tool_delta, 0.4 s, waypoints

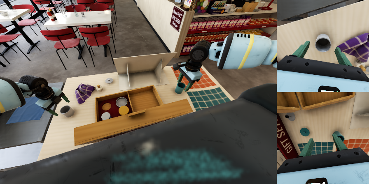R 261 436 400, -1 100 -1, -31 1 95, 63. L -465 537 308, -1 100 0, 29 0 96, 86. Base. Head -17 52. Camera 621, 0 78 62, 100 0 0

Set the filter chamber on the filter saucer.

R500500500 L498500547500500500500 B500500500 E499500
